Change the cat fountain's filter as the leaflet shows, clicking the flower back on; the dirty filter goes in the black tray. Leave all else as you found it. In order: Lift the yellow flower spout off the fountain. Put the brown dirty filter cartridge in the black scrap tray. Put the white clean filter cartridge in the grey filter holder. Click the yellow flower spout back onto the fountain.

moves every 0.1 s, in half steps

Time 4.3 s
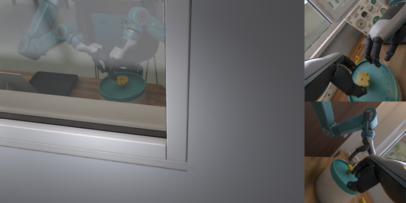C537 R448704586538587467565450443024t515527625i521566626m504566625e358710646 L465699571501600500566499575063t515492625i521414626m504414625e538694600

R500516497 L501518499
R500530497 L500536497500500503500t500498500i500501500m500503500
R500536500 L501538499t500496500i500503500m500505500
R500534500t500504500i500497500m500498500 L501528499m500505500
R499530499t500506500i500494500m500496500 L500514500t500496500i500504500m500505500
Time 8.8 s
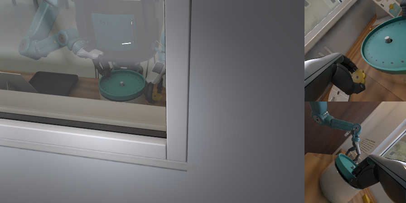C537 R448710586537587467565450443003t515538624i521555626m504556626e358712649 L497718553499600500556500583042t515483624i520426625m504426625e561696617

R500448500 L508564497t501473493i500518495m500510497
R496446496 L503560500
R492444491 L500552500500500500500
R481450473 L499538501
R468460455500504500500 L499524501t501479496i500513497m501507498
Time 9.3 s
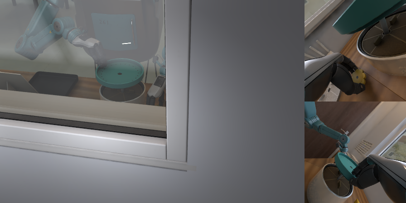C537 R445696582537587467565450442002t514538624i521554626m504556626e358706640 L498731553499600500556500583042t515484624i521426625m504426625e561700623

R454478438500506500500m500496498 L500512500t500493499i500505499m500503499
R447492427499506499500 Lt500501500i500499500m500499500
R440502420499508499500 Lt500501500i500499500
R438508419499508499500 Lt500501500i500498500m500498500
R438510416499508499500 L500500500t500502500i500498500m500498500
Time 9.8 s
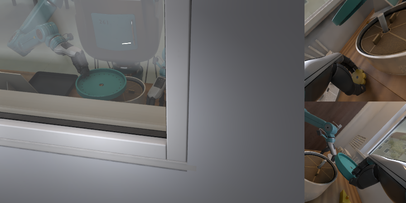C537 R430695561535587465561450438002t514538624i521554626m504556626e352699637 L498732553499600500556500583047t515486624i521424625m504424625e561700623

R438510416500508500500 Lt500505500i500494500m500494500
R440510417500508500500 Lt500509500i500490500m500490500
R440510420499508499500 Lt500506500i500492500
R449508434497506500500t503511497 Lt500503500
R462506450499506501500
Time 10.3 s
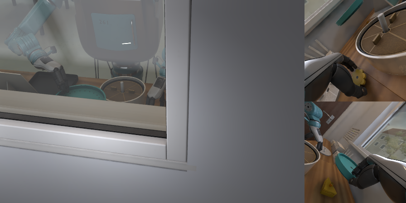C537 R415698541533587463557450435003t515538624i521554626m504556626e352694632 L498732553500600500556500583064t515493624i521415625m504414625e561700623

R480502471 Lt500499500
hold
hold
hold
hold
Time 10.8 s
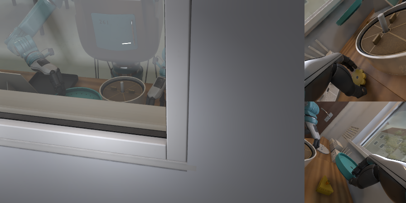C537 R413698538532587462557450434003t515537625i521554626m504556626e352693631 L498732553499600500556500583063t515492624i521415625m504414625e561700623

L500476500
L499448501
L489432506500496500500
L477430514500492500500t500497500i500503500m500503500
L458434527500488500500t500491500i500509500m500508500
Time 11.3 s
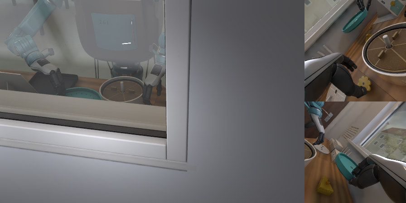C537 R413698538532587462557450434003t515537625i521554626m504556625e352693631 L494717555499600500552501585061t515491624i521416625m504415625e560697618

L441440536501484499500t500488500i500512500m500512500
L429448544501478499500t500488500i500512500m500512500
L423458547501476499500t500490500i500512500m500512500
L430468542500480500500t500491500i500505500m500507500
L447476533500484500500t500492500i500505500m500505500e444494464
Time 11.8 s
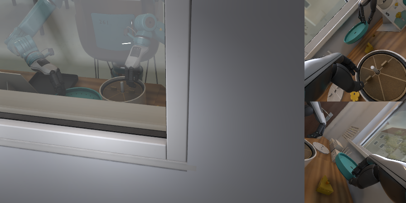C537 R413698538532587462557450434003t515537625i521554626m504556625e352693631 L476705566500600500535500594029t515476624i521432625m504431625e544699607

L471486517t500497500i500503500m500504500e472488478
Lt500501500i500501500m501500500
L499500501t501492498i500506499m501504499
Lt500498500i500501500m500501500
Lt501493498i500505499m500503499
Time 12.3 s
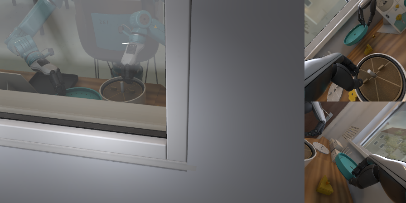C537 R413698538532587462557450434003t515537625i521554626m504556625e352693631 L474704568500600500533500594018t516469623i521437625m504435625e540697604

Lt500502501i500498501m500500501
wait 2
L500520497i500499500
L500540497500498500500
L501550499
L500550500t500497500i500504500m500504500
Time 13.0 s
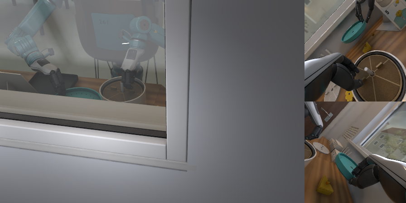C537 R413698538532587462557450434003t515537625i521554626m504556625e352693631 L474711567500600500533500595022t515472625i521435626m504435626e542700607

L500542500t500494500i500506500m500506500
L500528500
L500514500t500495500i500506500m500506500
Lt500495500i500506500m500506500
Lt500495500i500506500m500506500
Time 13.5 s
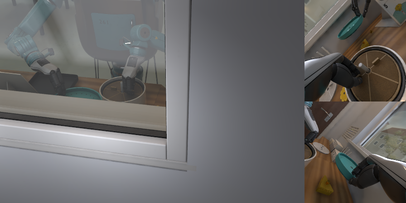C537 R413698538532587462557450434003t515537625i521554626m504556625e352693631 L474718567500600500532500595007t516465625i521442626m504443626e544703610

Lt500495500i500507500m500506500
Lt500497499i500503499m500502499
Lt500493497i500505498m500503498
Lt501487495i499507496m500504497
Lt501485494
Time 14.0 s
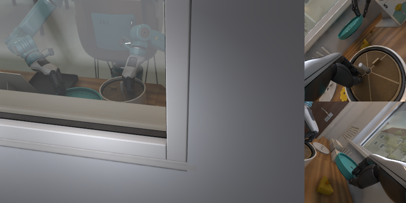C537 R413698538532587462557450434003t515537625i521554626m504556625e352693631 L474718568500600500532500595002t515464624i521447626m504446625e544703610

Lt501483495i499508496m500505498
hold
L500496500m500506498
L500474500
L499446499
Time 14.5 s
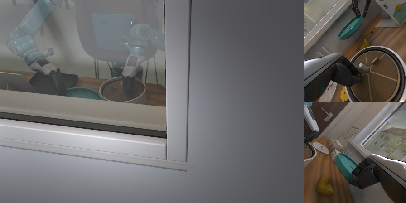C537 R413698538532587462557450434003t515537625i521554626m504556625e352693631 L474716568500600500532500595001t515462625i521446626m504446626e543702610

L500430500e486464461
L500424500e496444453
L499420501e501430450
L492422506500502500500e500424452
L473430519500506500500e486426456
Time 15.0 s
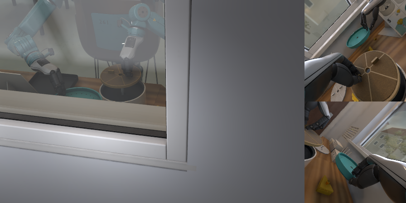C537 R413698538532587462557450434003t515537625i521554626m504556625e352693631 L473696568500600500533500594001t515462625i521446626m504446626e542687598

L452444533500510500500e471432458
Rm501496498 L432478547500516500500t501486495i499511496e464444465
L421514553503518500500e461456471
L416534556501518501500e457462476
L413540556501520501500e449468479
